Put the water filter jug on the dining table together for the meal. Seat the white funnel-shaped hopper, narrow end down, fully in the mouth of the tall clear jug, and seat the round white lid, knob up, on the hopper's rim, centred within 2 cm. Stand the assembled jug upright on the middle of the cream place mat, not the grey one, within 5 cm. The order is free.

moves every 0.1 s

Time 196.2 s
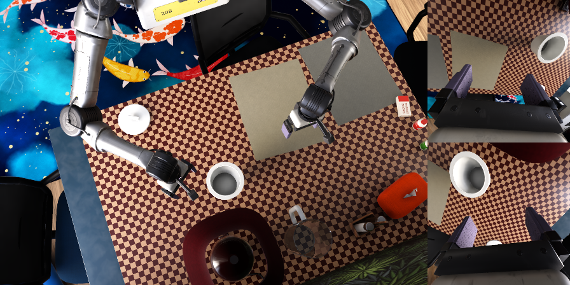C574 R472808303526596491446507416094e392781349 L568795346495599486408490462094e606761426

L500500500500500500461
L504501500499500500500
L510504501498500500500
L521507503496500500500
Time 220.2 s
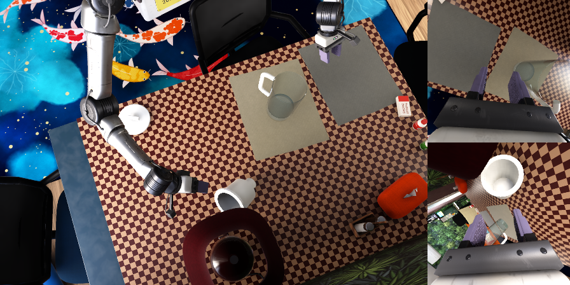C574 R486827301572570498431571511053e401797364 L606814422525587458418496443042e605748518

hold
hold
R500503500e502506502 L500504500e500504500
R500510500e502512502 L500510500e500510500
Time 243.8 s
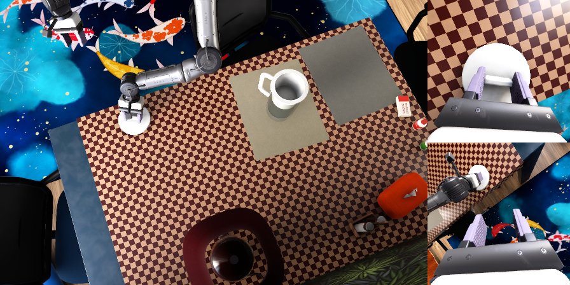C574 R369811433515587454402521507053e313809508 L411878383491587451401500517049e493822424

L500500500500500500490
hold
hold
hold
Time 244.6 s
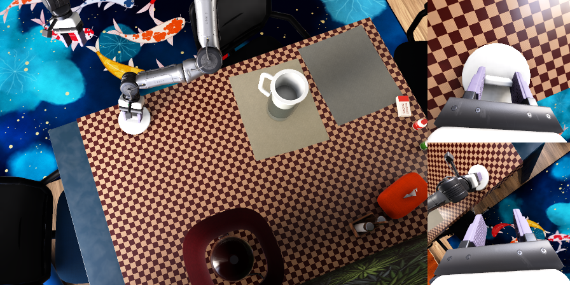C574 R369811433515587454402521507053e313809508 L411876383491587451401500517049e493822424

L511472500500499500500
L520464501500498500500
L530461501500496500500
L539462502500495500500
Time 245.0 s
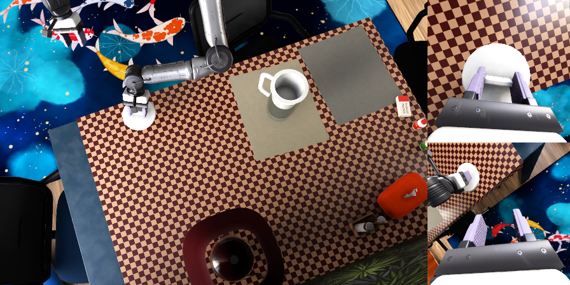C574 R369810433515587454402521507053e313809508 L421861383493587451401499513049e502816422

L545464503500494500500
L547467503500493500500
L548469503501493500500
L548469503501493499500
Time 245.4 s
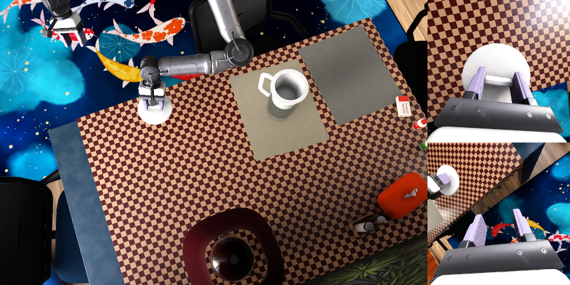C574 R369811433515587454402521507053e313809508 L440847385497587450400499504049e520807422

L549468503500493499500
L549468503500493500500
L548469503500493500500
L548469503500492500500
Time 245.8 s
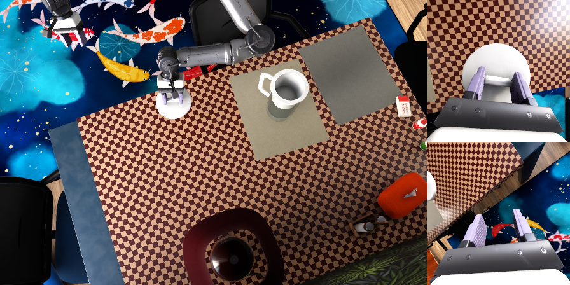C574 R369811433515587454402521507053e313809508 L461834386502587450400499493049e537795427

L549470503500492500500
L550470504501493500500
L550472504501493499500
L550473503500493499500
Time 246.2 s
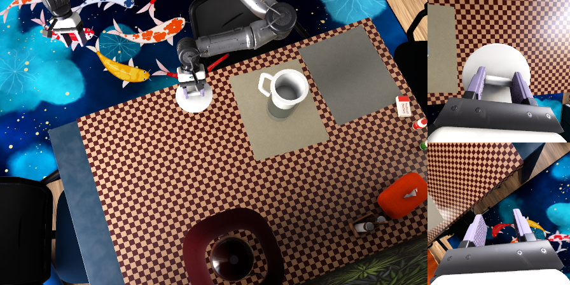C574 R369811433515587454402521507053e313809508 L482821388508587451402499483049e553778436

L551474503500493500500
L552475504500493500500
L553477504500492500500
L553480504500492500500
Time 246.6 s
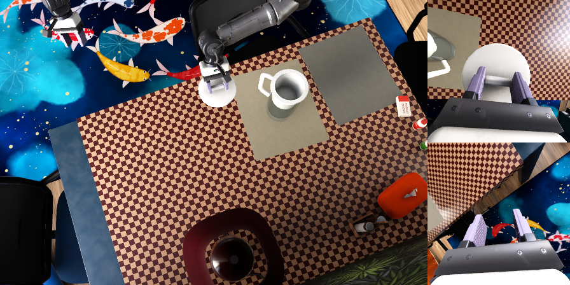C574 R369811433515587454402521507053e313809508 L504811389513587452404499472049e565757451

L554482504500492500500
L555484504500492500500
L556487504500493500500
L556490504500493500500e504473536
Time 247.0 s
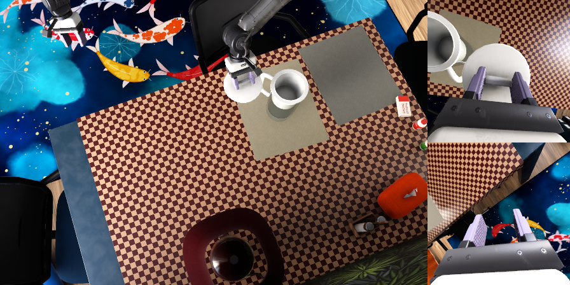C574 R369811433515587454402521507053e313809508 L527805391518587454408499462049e569739468

L556494504500492500500e503480532
L557498504500492500500e501483527
L557502504500492499500e500486522
L556506504500492499500e500491517
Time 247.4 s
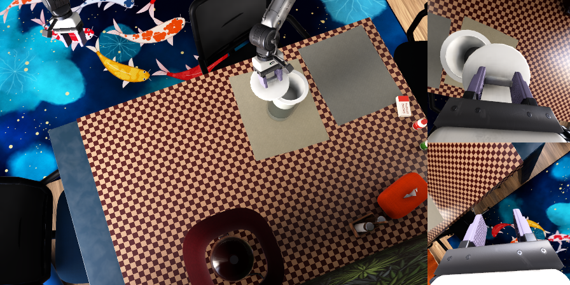C574 R369811433515587454402521507053e313809508 L551805393524587456413499451049e570731480

L551510504500493500500e501496513
L545512504500494500500
L533511503500496500500
L522507502500497499500
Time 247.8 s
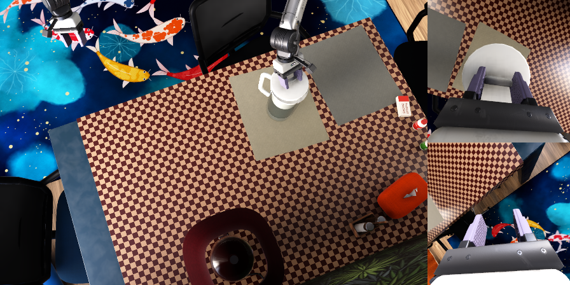C574 R369811433515587454402521507053e313809508 L568810394527587458417499445049e570730484

L510503501
hold
L500500500
hold
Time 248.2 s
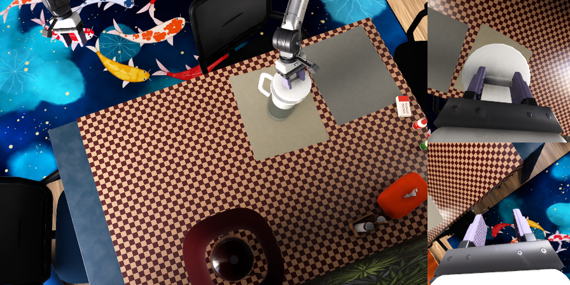C574 R369811433515587454402521507053e313809508 L570810395528587459417500444049e570730484

hold
L500504500
L499508500
L499511500
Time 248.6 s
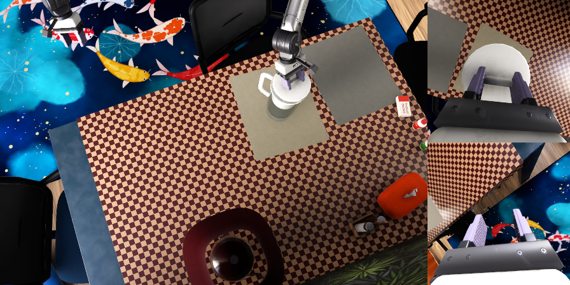C574 R369811433515587454402521507053e313809508 L570812394528587459417500444049e570731483

L499513500
L500511500
L500508500
hold
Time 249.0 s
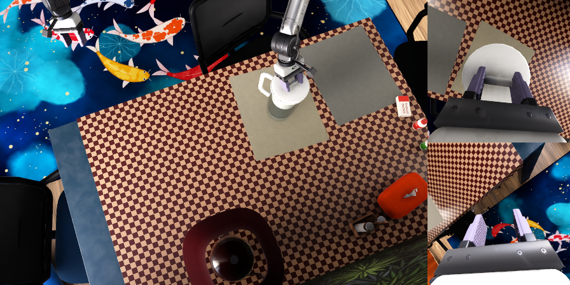C574 R369811433515587454402521507053e313809508 L570817395528587459417500444049e571733481

hold
L500500500
hold
hold
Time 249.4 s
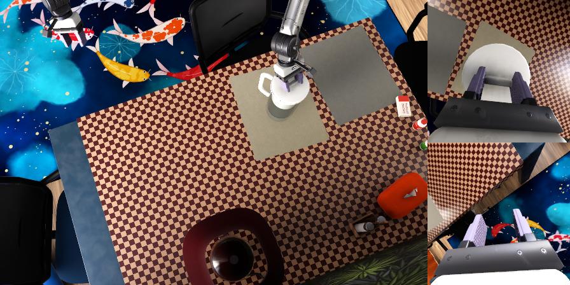C574 R369811433515587454402521507053e313809508 L570817395528587459417500444049e571733481

hold
L500500500500500500514
hold
hold
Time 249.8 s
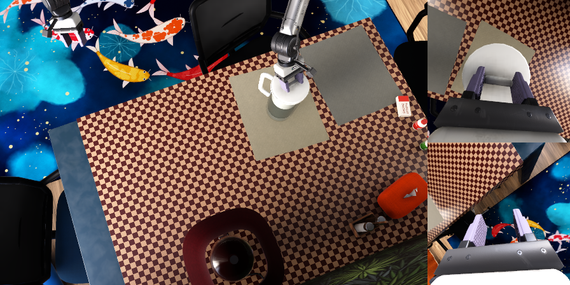C574 R369811433515587454402521507053e313809508 L570817395528587459417500444056e571733481

hold
hold
hold
L500496500500500500518
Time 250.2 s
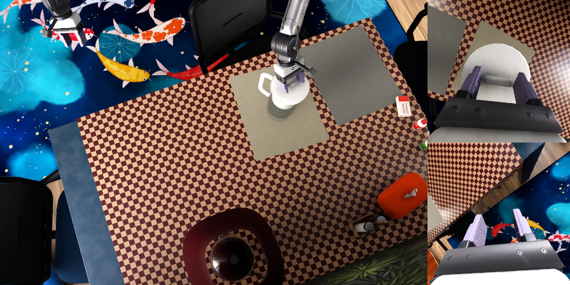C574 R369811433515587454402521507053e313809508 L570817395528587459417500444067e571733481

L499489501
L496478506
L492469514e497485522
L485466523e496481529
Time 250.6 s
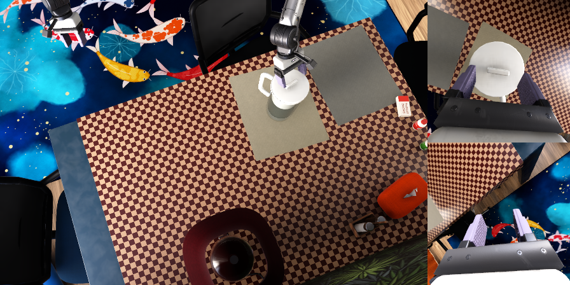C574 R369811433515587454402521507053e313809508 L567806399528587459417500444081e570728486

L478468533e493478535
L475473538e491478536
L475478537e490481535
L479482531e491485529
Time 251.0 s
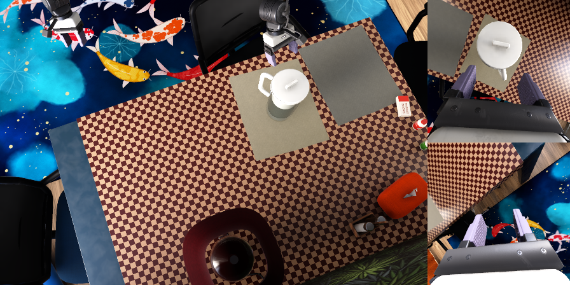C574 R369811433515587454402521507053e313809508 L557795414528587458417500444081e566720501

L485488522
L491493513501500501500
L496498505
hold
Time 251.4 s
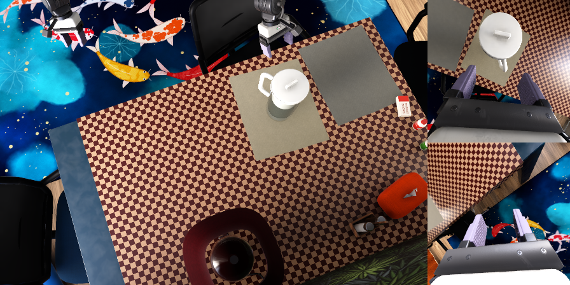C574 R369811433515587454402521507053e313809508 L554793418527587459417499444081e564717507

hold
hold
hold
hold
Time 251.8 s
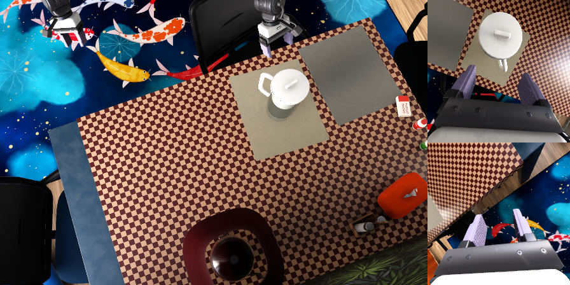C574 R369811433515587454402521507053e313809508 L554793418527587459417499444081e564717507

hold
hold
hold
hold
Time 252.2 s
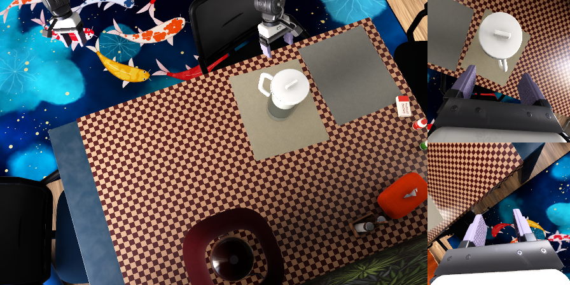C574 R369811433515587454402521507053e313809508 L554793418527587459417499444081e564717507

hold
hold
hold
hold
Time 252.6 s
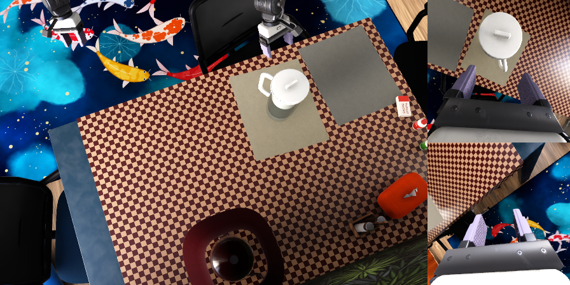C574 R369811433515587454402521507053e313809508 L554793418527587459417499444081e564717507

hold
hold
hold
hold
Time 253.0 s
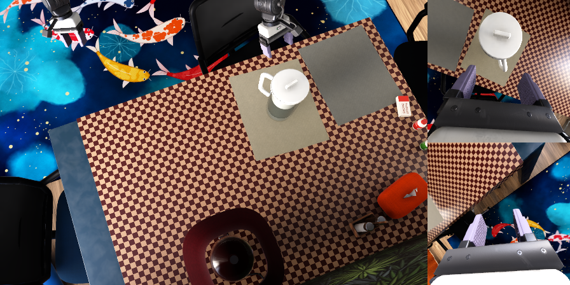C574 R369811433515587454402521507053e313809508 L554793418527587459417499444081e564717507

done
